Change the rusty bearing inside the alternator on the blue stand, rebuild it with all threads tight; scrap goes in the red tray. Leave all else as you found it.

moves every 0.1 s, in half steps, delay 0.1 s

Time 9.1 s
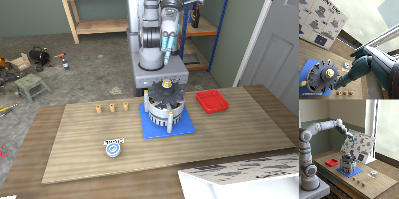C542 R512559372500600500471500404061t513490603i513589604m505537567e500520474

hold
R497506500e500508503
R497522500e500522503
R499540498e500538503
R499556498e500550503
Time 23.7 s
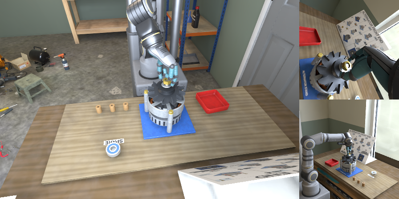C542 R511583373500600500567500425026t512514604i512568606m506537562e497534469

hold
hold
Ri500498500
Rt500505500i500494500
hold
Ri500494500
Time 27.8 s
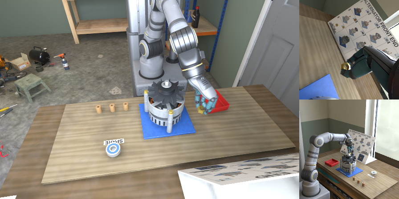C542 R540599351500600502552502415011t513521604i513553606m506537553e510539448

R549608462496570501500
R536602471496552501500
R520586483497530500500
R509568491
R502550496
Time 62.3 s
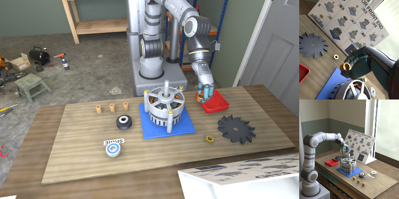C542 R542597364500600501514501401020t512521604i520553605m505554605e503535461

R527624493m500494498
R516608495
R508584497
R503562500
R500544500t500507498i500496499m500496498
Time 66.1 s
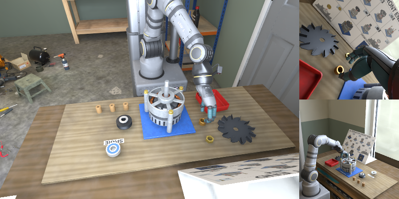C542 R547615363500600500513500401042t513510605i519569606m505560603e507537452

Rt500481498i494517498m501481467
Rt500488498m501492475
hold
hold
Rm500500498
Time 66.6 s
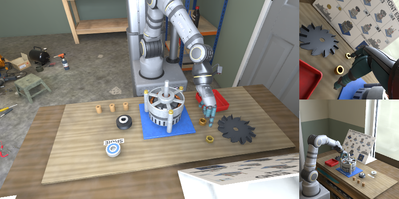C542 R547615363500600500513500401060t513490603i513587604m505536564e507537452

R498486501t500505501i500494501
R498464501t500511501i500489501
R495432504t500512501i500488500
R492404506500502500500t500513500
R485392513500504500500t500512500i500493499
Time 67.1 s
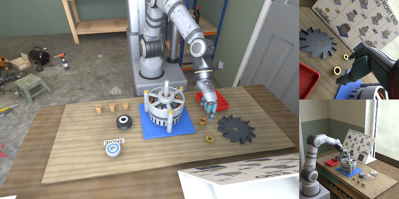C542 R547609363500600500513500401042t513501605i513575606m505536563e506537454

R473396524500508500500t500512500i500489500
R458420540500522500500t500512500i500487500
R441452558501542502500t500510500i500488500
R435478567501570502500t500508500i500495500
R436492566501596502500t500502500i500495500
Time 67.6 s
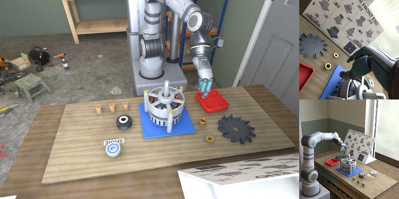C542 R540592371500600500499500400018t513517605i513560605m505536563e503534465

R442498557500616500500t500503500i500497500
R448498548498628501500t500501500
R455498540498624501500t500507499i500493499m500500498
R463498534500610503500t500502500i500498500m501500500
R473500524500582503500i500501500
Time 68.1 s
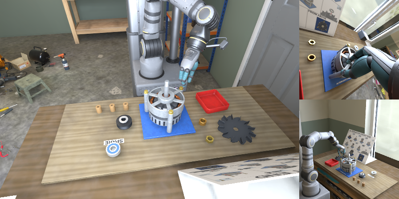C542 R529592382501600500428501430010t513522604i513554605m505536562e503534468

Rm500500501
R492500506501522502500
hold
hold
hold
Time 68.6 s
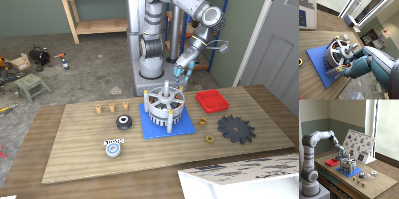C542 R527592384500600500412500453012t513522605i513557605m505536562e504535463

R499512498500522500500
R499522498500546500500
R500532497500566500500
R500534497500568500500
R499532498500552500500
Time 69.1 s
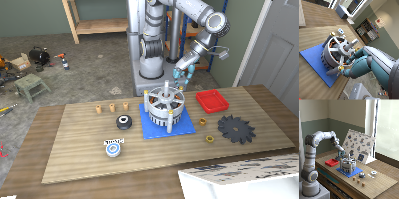C542 R527595384500600500403500476012t513522605i513557605m505536562e506536458

R498528501
R497520500
hold
hold
hold
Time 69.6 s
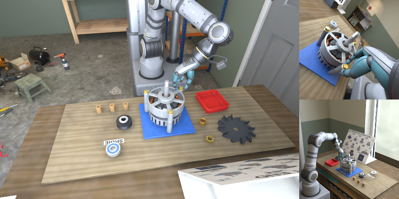C542 R526599384500600500400500494012t513522605i513556605m505536562e508537452

R499500498500500500500t500506500i500496500
R499498498500502500500
Rt500506500i500496500
Rt500505500i500495500
R500500500500496500500t500501500i500499500
R499500498500492500500t500505498i500496498m500500499
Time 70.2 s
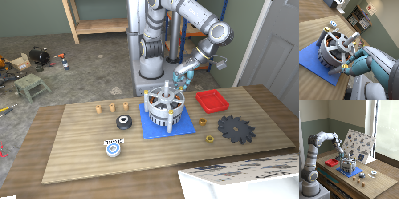C542 R527599384500600500400500494005t513528605i513553606m505536562e508538451

R499500498500484500500t501509497i502492497m500500497
R499500498500472500500t501512496i502488496
R497498500502432499500t501511496m500500497
R499498498502392499500t501511496m500500497
R499498498502358499500
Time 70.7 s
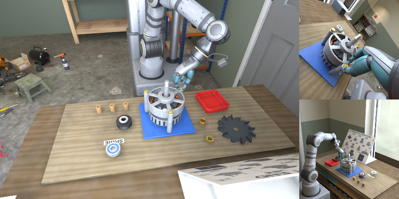C542 R527599384500600500404500472001t513529604i513550604m505537559e507536455

R499498498500346500500m500500497
R499498498500342500500
R498498497500344500500
R499498496497352500500m500500498
R499498496496360498500
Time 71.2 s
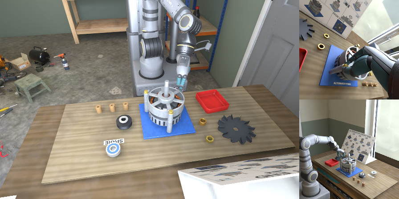C542 R527599384500600502478502403001t513530604i513550604m505537556e499534478

R501498494498368497500
R501498494499370498500m500501498
R502496496499370498500
R502498496500362497500
R502498496500350497500
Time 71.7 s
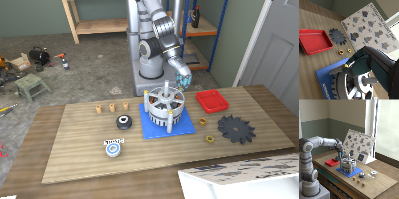C542 R526599384499600501564502423002t514529604i513550604m505538553e489535477

R502498496499342498500
R503496498498342497500
R503498498499382496500
R502500499501430494500
hold
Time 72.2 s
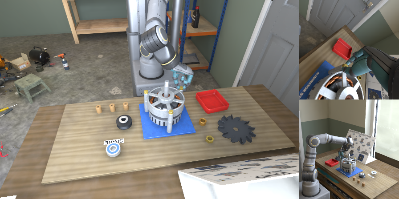C542 R527599384499600499600501509002t515529604i513550604m505538553e506536456

R503500500502490499500
Re511502495
Rt497511496
hold
hold
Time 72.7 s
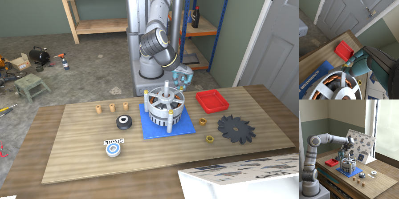C542 R527599384500600499599500516002t515529604i513550604m505538553e510537453

R502500499
R499500498500500500500
hold
hold
hold
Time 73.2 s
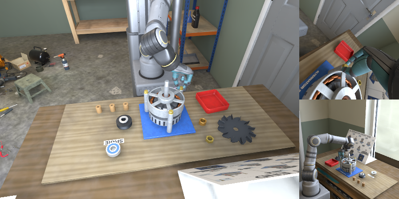C542 R526599384501600499599500516002t514529604i513550604m505538553e510537453

R502500499503508500500t499507498i501494498
R503498498504522502500t500502500i500499500
R503494498502564503500t500499500i500501500
R502492499502606503500t500499500i500502500
R501494502501636502500t500499500i500502500
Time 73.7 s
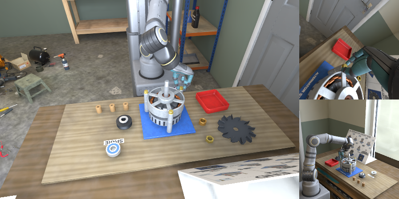C542 R527599384499600500600501497005t514527605i513551605m505538553e508536456

R500494500499648498500t500498499i500503500
R500494497496646498500
R500492497494640499500i500502500
R500492497494636499500t500497500i500501500m500499503
R500494497496632501500t499497501m500500505
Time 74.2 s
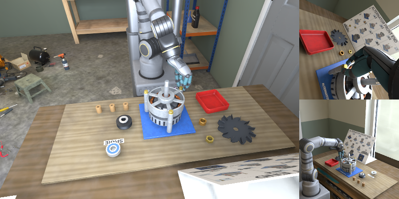C542 R526598384499600502553502415009t514525604i513555605m505538553e487535476

R500498497496634501500i500501501m500500506
R499500498497640502500
R498500497497650502500i499501500m500501503
R498500497497656502500m500500502
R498502497497658502500
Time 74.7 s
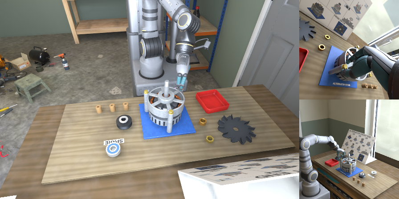C542 R527598384501600501461501408012t513522605i513556605m506538559e498534479

R496504498497658502500m500500501
R497506500500644503500m500500501
R498506501501600504500m500500501
R498504501502554503500
Rm500500501
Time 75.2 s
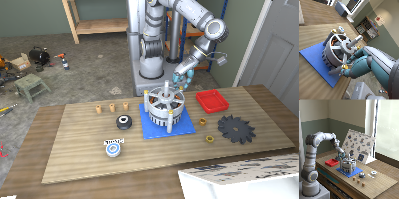C542 R526599384500600499403500478012t513522605i512556605m506537561e506536457

hold
hold
R499500498500518500500t499502500m500499501
R500500500500532500500t500506500i501496500
R499500498500532500500
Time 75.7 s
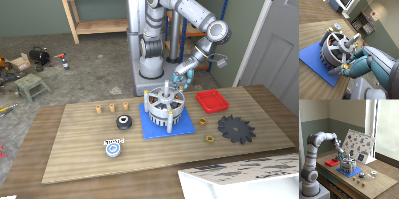C542 R526599384500600500401500486011t513523605i512556605m506537562e507537454

Rt500505500i500496500
R497500500500504500500t500505500i500496500
R497500500500494500500t500500499
R497500500502480499500t500500499i501496500
R497500500502464499500t500502499i500499500
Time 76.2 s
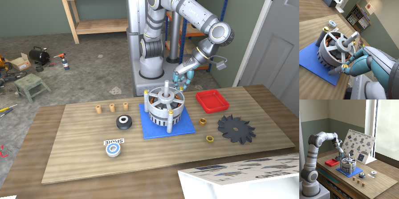C542 R526599384500600500400500495004t513527605i513551605m506536563e508538451

R499500498502426499500t500508499i500497499m500500499
R499500498500388500500t501513497i501493497m500500497
R499498498500358500500t501515496i502489496
R497498500500344500500m500500497
R499498498500342500500m500500497
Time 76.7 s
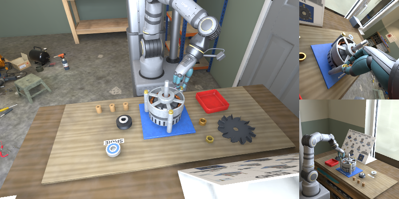C542 R527599384500600501423501437002t513529605i513550605m506536560e504534464

R499498498499344498500
R498498497499352498500m500500497
R498498497496360498500t500512496
R499498496496366498500e436504490
R499498496498370497500m500500497
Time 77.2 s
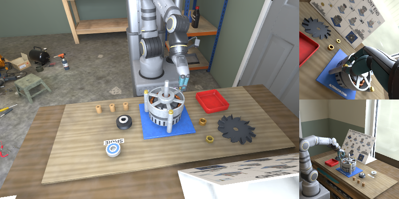C542 R527599384499600502516502401001t513530605i513550605m506536556e495535481

R499498496499370498500
R500500497500362497500
R500500497500352497500
R500498497499342496500m500501499
R502498496499344496500
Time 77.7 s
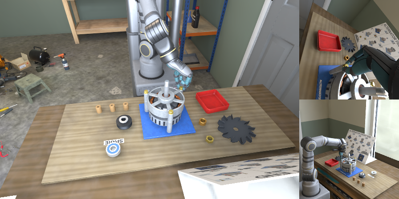C542 R526599384498600502589502455001t513530604i513551605m506537554e490534470

R502498496498382494500
R502500496499430496500
R502500499
hold
hold
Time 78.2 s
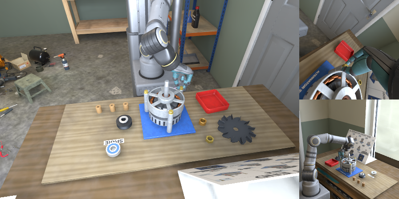C542 R526599384500600500599500516001t514530605i513551605m506538553e510537453

hold
R502500499500508500500t500506498i501493498
R502500499500524500500t500501500i500499500
R502496499500564500500t500499500i500501500
R500494497501606502500t500499500i500502500
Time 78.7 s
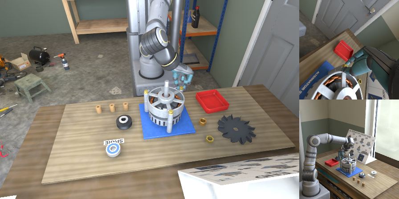C542 R527599384500600500600500510003t514528605i513551605m506537553e510537454

R499494498501638502500t500499500i500503500
R499492498499650498500t501499500i500503500
R500492497496648498500t500494499i500505500m500500502
R499490496493644497500t499495500i499505500m500500505
R500492497493638500500i500503500
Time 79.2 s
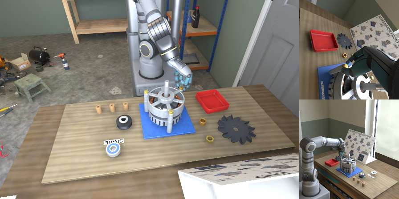C542 R526599384499600503567503426010t514524605i513556605m506537554e488535472

R498496497496634501500t499499500i499500500m499500505
R499498498497634502500i500499500m499500505
R498500497497642502500m500500502
R498500497497650502500m500500502
R498500497497656502500
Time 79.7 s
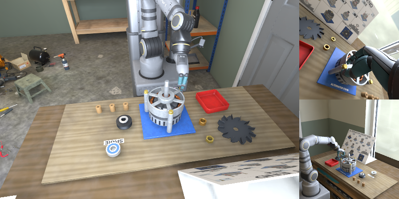C542 R526598385500600502479502402012t513522605i513557605m505537560e496534480

R496502498497658502500
R497504500497660502500m500500501
R497506500498642504500
R497506500501596504500m500500501
hold
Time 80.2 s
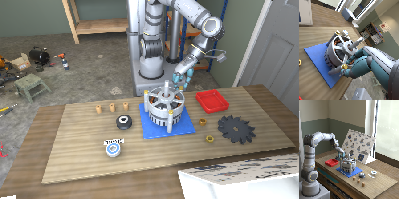C542 R526599384501600499405501469012t513522605i513557605m505537562e505535460

hold
R498500501
hold
R500500500500502500500t500502500i500498500
R499498498500512500500t500505500i500495500
R499498498500524500500t500505500
